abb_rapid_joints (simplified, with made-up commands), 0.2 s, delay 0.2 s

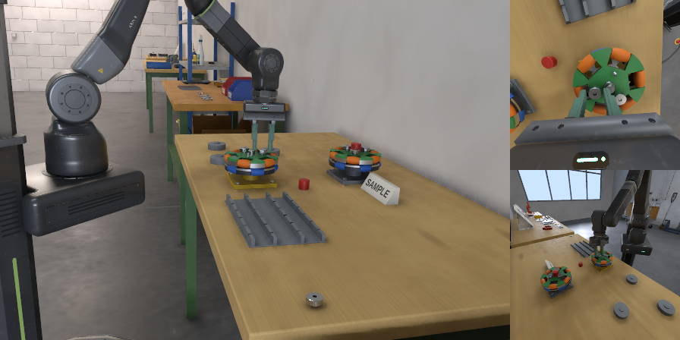R joints 29 40 91 0 49 111, 444 -288 104, -1 0 -100, -65 76 0, 31. Torso joints 480. Base. Camera -584 -1010 388, 78 56 -27, 59 -80 3
MoveAbsJ [28.9,39.8,91.4,-0.3,49.0,110.8], v10, fine, tool0;
g_MoveTo 31.4;
Set_torso [480.0];
Set_base [0.0,0.0,0.0];

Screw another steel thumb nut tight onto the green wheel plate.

MoveAbsJ [28.8,39.7,91.5,-0.5,48.8,62.9], v10, fine, tool0;
Set_base [-0.2,-0.1,0.0];
